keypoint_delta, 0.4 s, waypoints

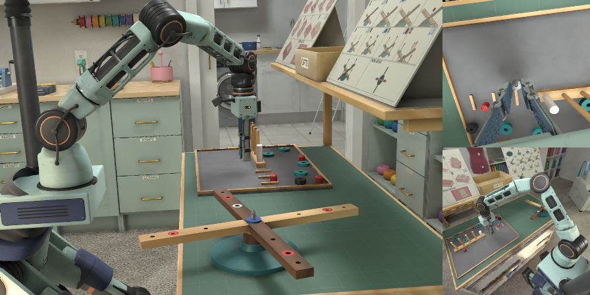R 59 387 1587, 0 100 1, -21 -1 98, 22. Base. Camera 1204, -1 22 97, 100 4 0

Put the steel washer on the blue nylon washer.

R491471348495501511501501487 B500500500
